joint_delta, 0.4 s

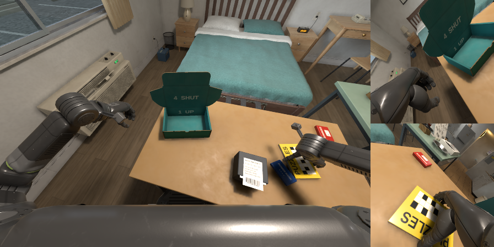R joints 43 88 -82 111 37 -77 133, 275 -556 812, 1 -2 -100, 3 -100 2, 96, tips 15 -16 121, 21 109 122, 4 109 123, -13 109 121, -28 103 103. L joints 22 56 -20 132 48 -83 32, 393 249 964, 1 1 -100, -97 26 -1, 26, tips 15 -27 124, 21 -68 125, 4 -67 125, -12 -68 121, -27 -70 109. Torso joints 329. Base. Head 0 54. Camera 71 0 1410, 57 0 -82, 0 -100 0

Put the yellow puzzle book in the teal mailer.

R513524519530517473482499t499515503i500491503m500497501r501498501l500500500 L500500500500500500500499t500499500m500500500r500500500l500500500 B500500500
